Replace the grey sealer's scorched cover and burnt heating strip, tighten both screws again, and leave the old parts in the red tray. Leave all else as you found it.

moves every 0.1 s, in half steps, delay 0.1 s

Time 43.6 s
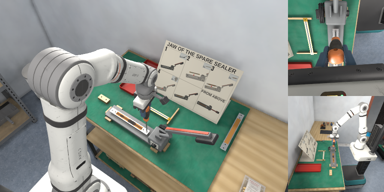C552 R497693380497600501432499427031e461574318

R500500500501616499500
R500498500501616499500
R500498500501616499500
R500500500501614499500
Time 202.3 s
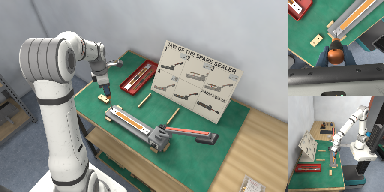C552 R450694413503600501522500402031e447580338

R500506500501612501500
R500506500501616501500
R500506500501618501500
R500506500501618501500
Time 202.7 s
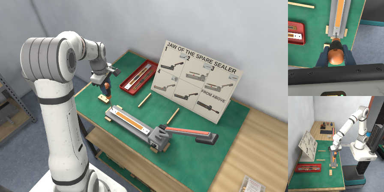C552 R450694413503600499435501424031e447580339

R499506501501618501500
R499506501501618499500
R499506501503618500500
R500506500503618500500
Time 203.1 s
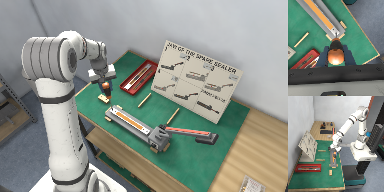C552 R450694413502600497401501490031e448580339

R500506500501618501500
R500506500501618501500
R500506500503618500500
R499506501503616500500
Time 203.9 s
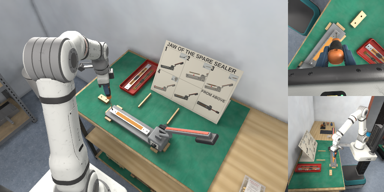C552 R450694413498600499507501600031e448580338

R500506500503618500500
R500506500503618500500
R499506501501618499500
R499506501500610500500
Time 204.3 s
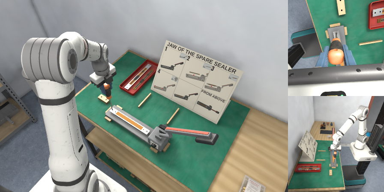C552 R450694413499600502587500550031e448579338

R500506500501568501500
R500506500501526501500
R499506501500506500500
R499506501
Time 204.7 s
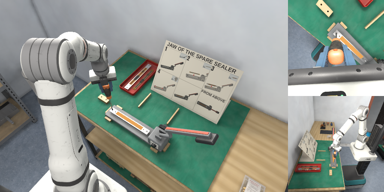C552 R450694413499600502598500522031e448579337

hold
R500498500
R500490500500494500500
R500490500500452500500
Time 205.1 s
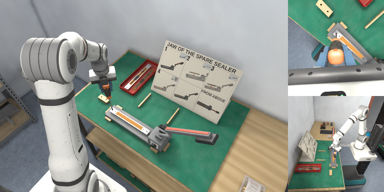C552 R450694413499600502598500522031e448579337

R499494499500408500500
R500498500499390501500
R499500501499386501500
R500500500499384501500
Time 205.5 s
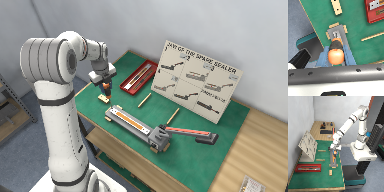C552 R450693413498600501563501578031e448579337

R500498500500384500500
R500498500500386500500
R501500499497386500500
R501500499497384500500
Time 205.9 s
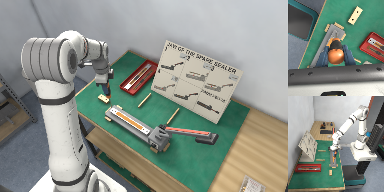C552 R450693413498600499471501596031e448580338

R500500500500384500500
R499500499500384500500
R499498499499384499500
R499498501497386500500
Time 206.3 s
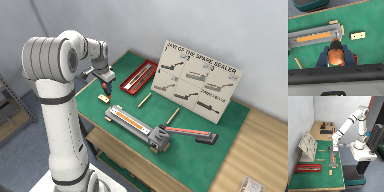C552 R450693413500600498413501549031e448580338

R500500500499386501500
R501500499499384501500
R501498499500384500500
R499498501500384500500
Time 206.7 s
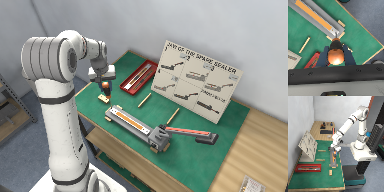C552 R450693413501600498411500455031e448580338

R499500501499386499500
R500500500499386499500
R501500499499384501500
R501498499499384501500
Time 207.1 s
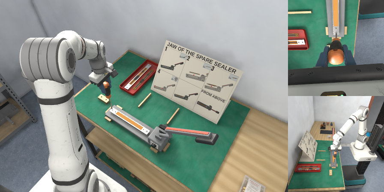C552 R450693413503600499466500406031e447579338

R500500500500392500500
R500508500500434500500
R500514500500484500500
R500510500500544500500
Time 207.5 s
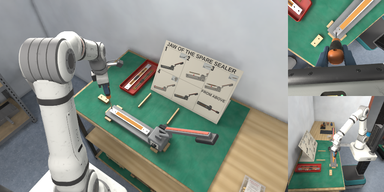C552 R450694413502600501527500404031e447579338

R500506500500592500500
R500506500501612501500
R500506500501616501500
R500506500503618500500
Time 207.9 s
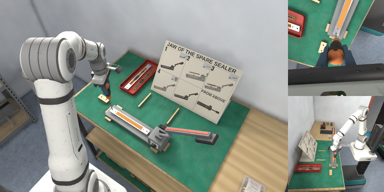C552 R450694413503600499463501407031e447580339

R499506501503618500500
R500506500501618501500
R500506500501618501500
R500506500503618500500
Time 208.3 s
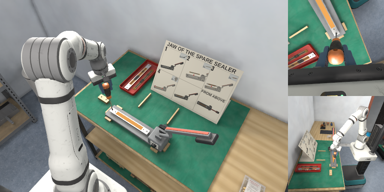C552 R450694413502600498405501469031e448580339

R499506501503618500500
R499506501501618501500
R499506501501618501500
R500506500503618500500
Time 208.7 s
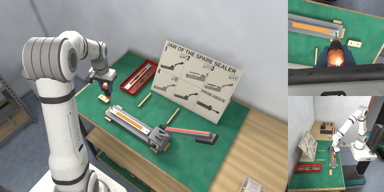C552 R450694413500600497415501553031e448580339

R500506500503616500500
R499506501501616501500
R499506501501618501500
R499506501503618500500
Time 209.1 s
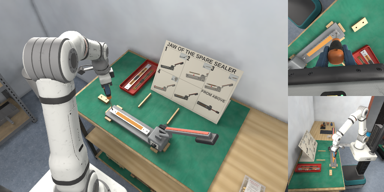C552 R450694413498600499485501599031e448580339

R500506500503618500500
R500506500503618500500
R500506500503618500500
R499506501501618499500
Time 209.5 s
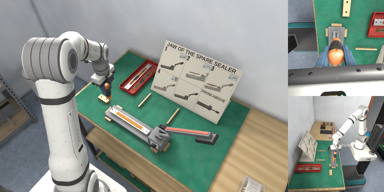C552 R450694413498600501566500575031e448579338

R499506501500610500500
R500506500501568501500
R500506500501526501500
hold
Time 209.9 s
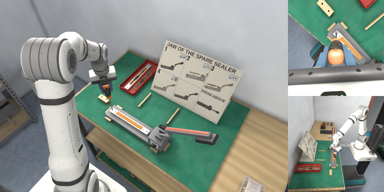C552 R450694413499600502597500522031e448579337

hold
R499498501
R499490499500492500500
R500490500500452500500
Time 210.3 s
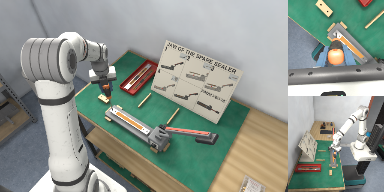C552 R450694413499600502598500522031e448579337

R500494500500410500500
R500498500499390501500
R500500500499384501500
R500500500500384500500
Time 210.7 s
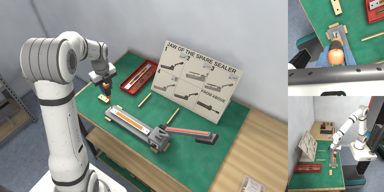C552 R450693413498600501563501578031e448579337

R500498500500386500500
R500498500497386500500
R500500500497384500500
R500500500499384501500
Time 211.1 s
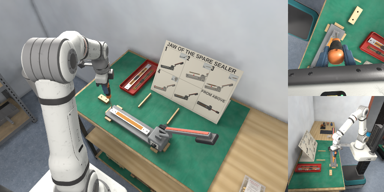C552 R450693413498600499481501598031e448580338

R500500500500384500500
R500500500500384500500
R499500499499386499500
R500498500497386500500
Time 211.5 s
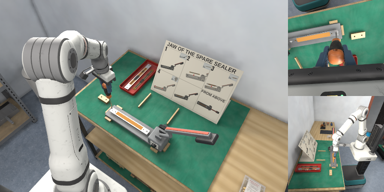C552 R450693413499600498413501549031e448580339

R500498500499384501500
R500500500499384501500
R500500497500384500500
R500498500500386500500
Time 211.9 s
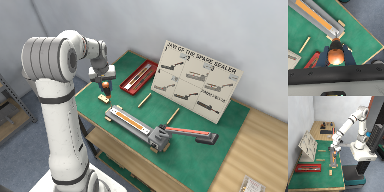C552 R450693413501600498406500465031e448580338

R500498500500386500500
R500500500499384499500
R500500500499384499500
R500498500499384501500
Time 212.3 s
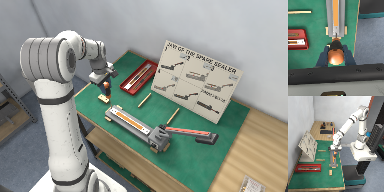C552 R450693413503600500466501406031e447579338

R501500499499392501500
R501508499500434500500
R500514500500484500500
R500510500500544500500
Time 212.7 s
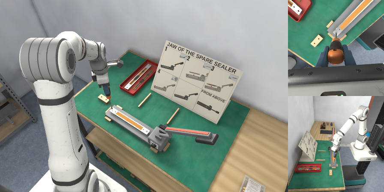C552 R450694413502600501527500404031e447580338

R500506500503592500500
R500506500503612500500
R499506501501616501500
R499506501501618501500
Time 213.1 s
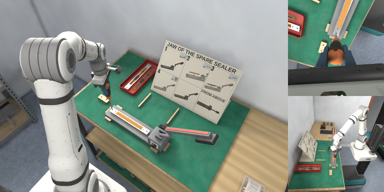C552 R450695413503600500463501407031e447580339

R500506500501618501500
R500506500503618500500
R500506500503618500500
R499506501501618501500
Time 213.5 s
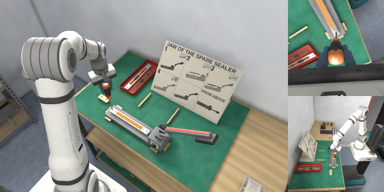C552 R450695413502600498405501469031e448580339

R499506501501618501500
R499506501501618501500
R500506500503618500500
R500506500503616500500
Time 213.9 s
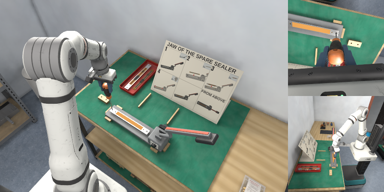C552 R450695413500600498421501562031e448580339

R500506500501616501500
R499506501501618501500
R499506501501618499500
R499506501501618499500
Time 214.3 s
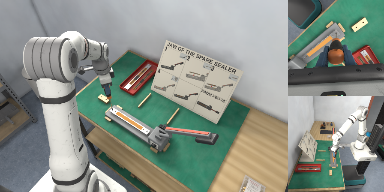C552 R450695413498600499485501599031e448580339

R500506500503618500500
R500506500503618500500
R500506500503618500500
R500506500503616500500
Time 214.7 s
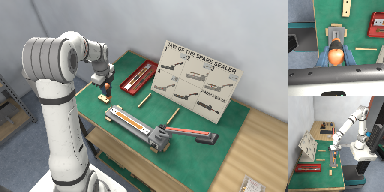C552 R450695413498600501566500575031e448580338

R500506500501608501500
R499506501500570500500
hold
R500506500500506500500
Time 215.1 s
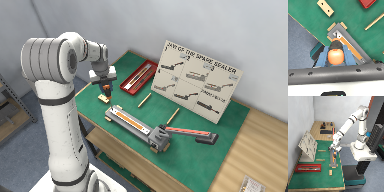C552 R450695413499600502597500522031e448579338

R500506500
hold
R499504501
R500492500
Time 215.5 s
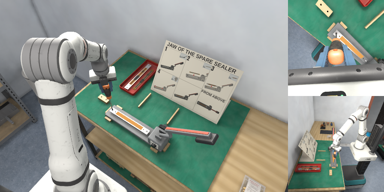C552 R450695413499600502598500521031e448580338

R503478497500494500500
R516468488500456500500
R530470476497416500500
R540480470496396501500
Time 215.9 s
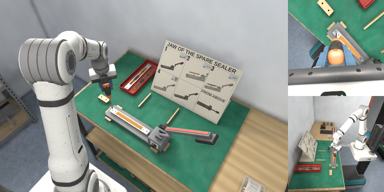C552 R452690411499600502590500543031e449578333

R544488468496392501500
R546492467494392500500
R546494467496392499500
R546496467497392500500
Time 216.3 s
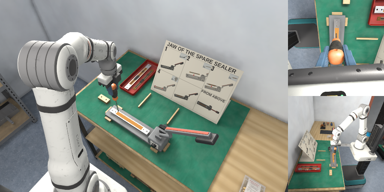C552 R462687404499600498531502595031e452576329

R549496467497392500500
R549494467497392500500
R546496467497390500500
R546498467497392500500
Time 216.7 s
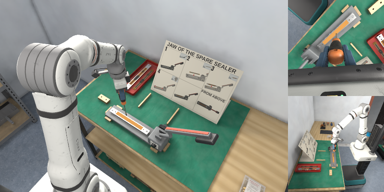C552 R472687397501600497452503588031e454574324

R547498468497392500500
R549498467496392501500
R547498468497394503500
R547498468499396501500
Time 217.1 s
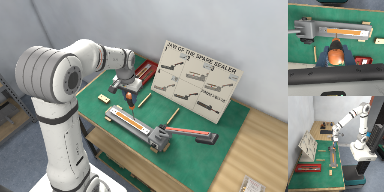C552 R483686390502600497403503526031e456573320

R546500467499396501500
R544502468497396503500
R543502470496402501500
R531504478497428500500
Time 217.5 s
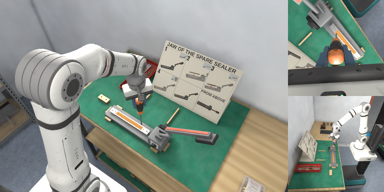C552 R493687383502600498413501451031e458573316

R519504488500456500500
R509504494500478500500
hold
hold
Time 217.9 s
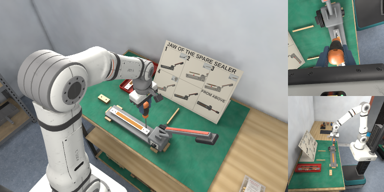C552 R497688381502600499431501428031e459573316

hold
R501516499500494500500
R500532497500490500500
R500532497500492500500
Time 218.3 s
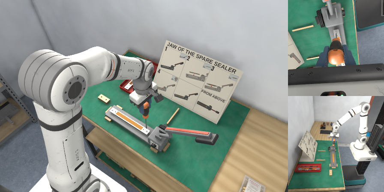C552 R497690381502600499433501426031e460573318

R499522499500504500500
R500512500500546500500
R499506501500590500500
R500506500500610500500
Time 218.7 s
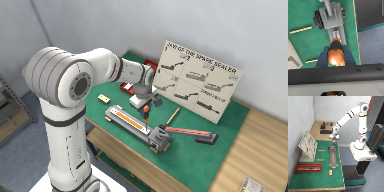C552 R497694380503600498419501442031e461574320

R500506500503614500500
R499506499503616500500
R500506500500616500500
R500506500501616501500
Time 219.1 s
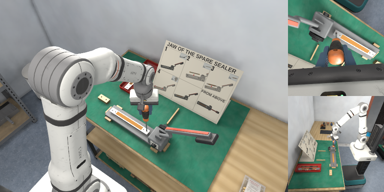C552 R497694380501600497403501523031e462574321

R499506499501616501500
R499506499503616500500
R497506500500614500500
R499506501501614501500
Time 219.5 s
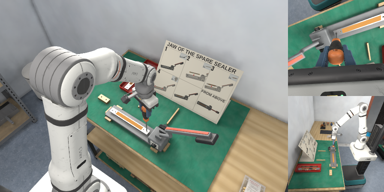C552 R497694380499600498454501589031e462574320

R499506499501616501500
R499506499501616501500
R497506500501614501500
R497506500501614501500
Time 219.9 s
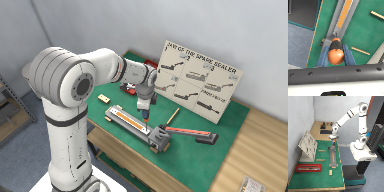C552 R497694380498600500537501593031e462574319

R499506501501616501500
R499506501501616501500
R499506501503614500500
R497506500503614500500
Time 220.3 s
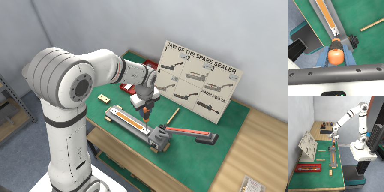C552 R497694380500600502597500523031e461574319

R499506501503608500500
R499506501501568501500
R499506501501524501500
hold
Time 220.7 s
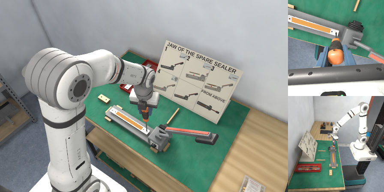C552 R497694380501600502596500473031e461574319

hold
R499496501
R499490501501494501500
R499488501501454501500
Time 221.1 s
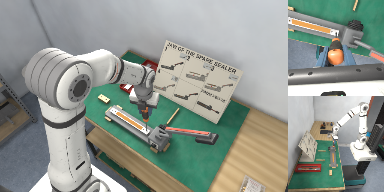C552 R497693381500600502597500474031e461574318

R499494499501408501500
R501498499499388501500
R500500500497386500500
R500500500499386501500
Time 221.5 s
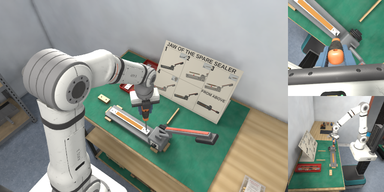C552 R497692380498600502592501538031e461574318

R500500500500384500500
R500498500500384500500
R500498500499384501500
R500500500499386501500
